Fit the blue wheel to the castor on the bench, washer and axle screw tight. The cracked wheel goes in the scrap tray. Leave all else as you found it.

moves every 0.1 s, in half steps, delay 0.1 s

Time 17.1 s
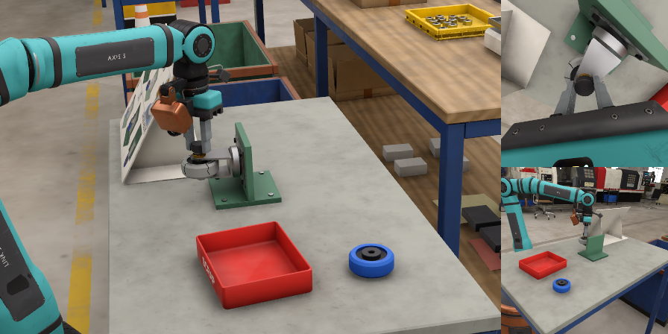C523 R463664662500600500584500445031

R499498498500454500500
R499498498500412500500
R499498498500376500500
R499498498500362500500
R500498498500356500500
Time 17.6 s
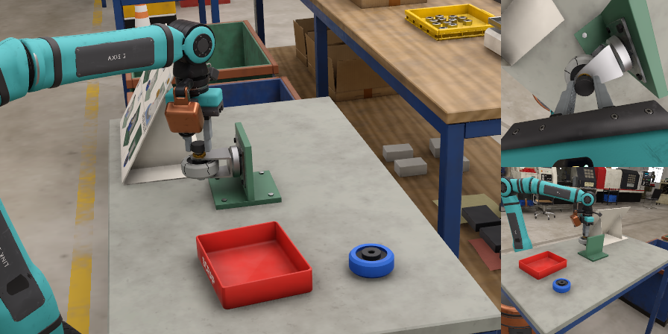C523 R463664662500600500600500499031

R500498498500356500500
R498498498500356500500
R499498497500356500500
R499498497500356500500
R499498499500356500500
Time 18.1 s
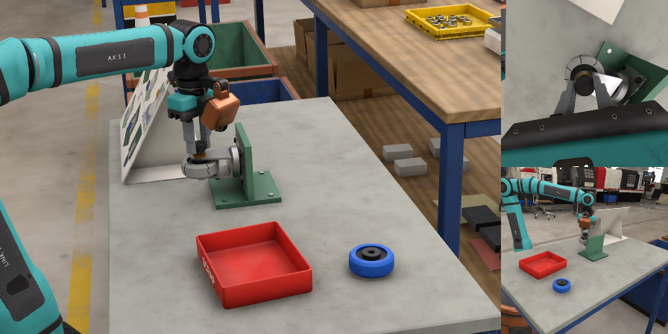C523 R463664662500600500554500584031

R499498498500356500500
R499498498500354500500
R500498498500354500500
R500498498500356500500
R500498498500356500500
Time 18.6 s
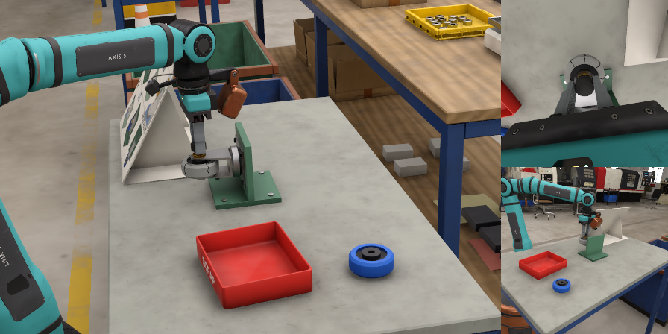C523 R463664662500600500457500590031

R499498497500364500500
R500498497500400500500
R499498499500444500500
hold
hold
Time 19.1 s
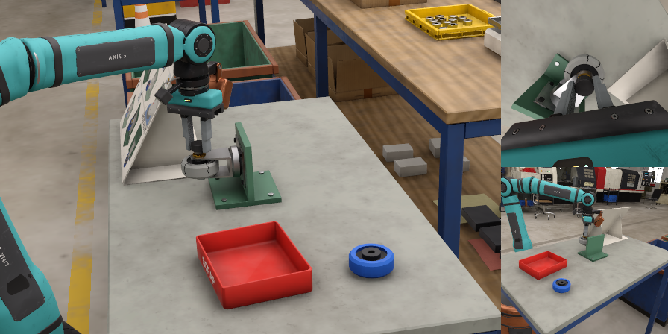C523 R463664662500600500412500547031

hold
hold
R499498498500500500510
hold
hold
hold
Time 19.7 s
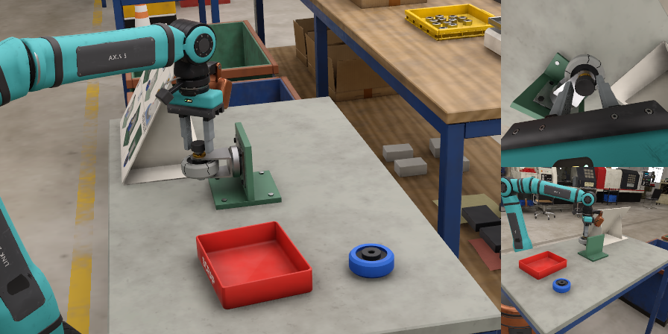C523 R463664662500600500412500547041

R497498499500524500500
R499498498500566500500
R499498498500608500500
R499498498499632498500
R497498500499640499500
R497498500498642499500
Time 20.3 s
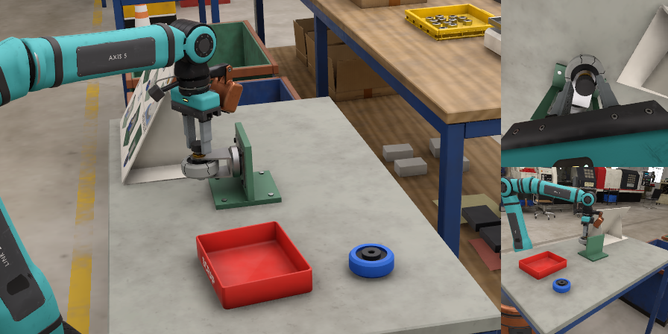C523 R463664662500600500451500587041

R498498499501644498500
R498498500500644498500
R498498500500644500500
R498498500500642500500
R500500500500642500500
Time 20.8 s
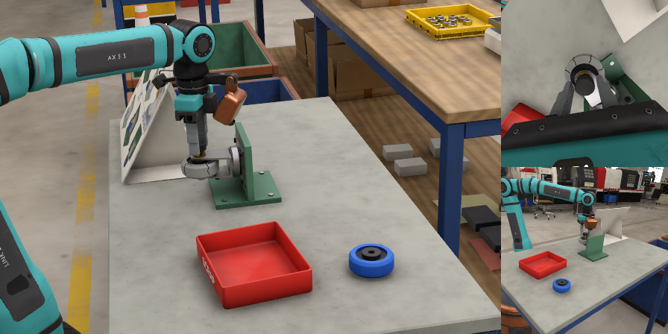C523 R463664662500600500548500588041

R499498498500642500500
R499498499500644500500
R498498499500644500500
R498498499500644500500
R498498500500642500500
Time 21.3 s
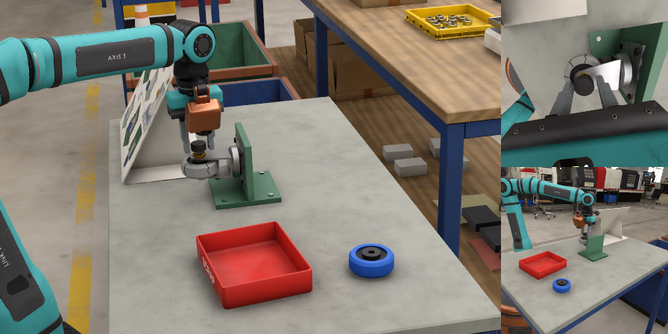C523 R463664662500600500600500506041

R498498500500618500500
R498498499500576500500
hold
hold
R499498498500502500460
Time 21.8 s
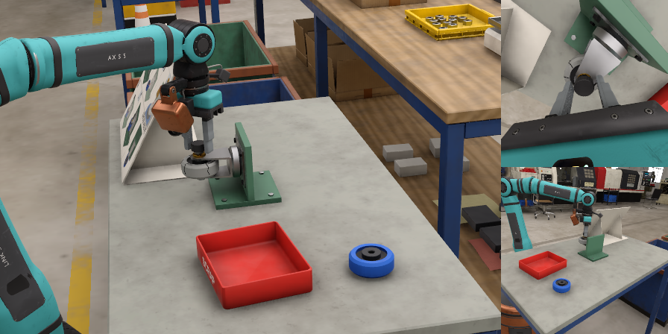C523 R463664662500600500584500446041

hold
hold
hold
R500498500500474500500
R500498500500432500500
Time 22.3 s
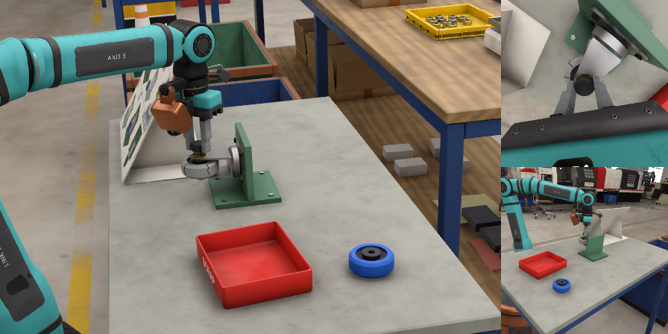C523 R463664662500600500585500447031

R500498500500390500500
R499498498500366500500
R499498498500358500500
R500498498500356500500
R500498500500356500500
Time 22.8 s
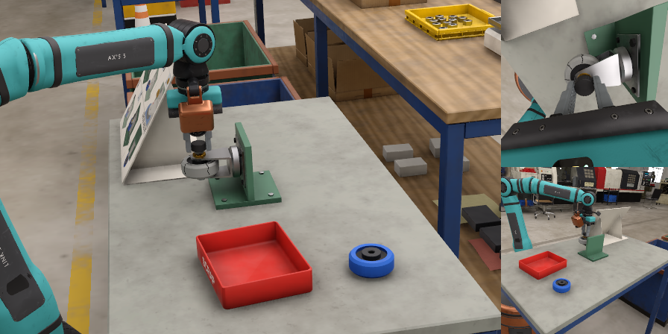C523 R463664662500600500596500529031

R498498499500356500500
R498498499500356500500
R498498499500356500500
R499498498500356500500
R499498498500358500500
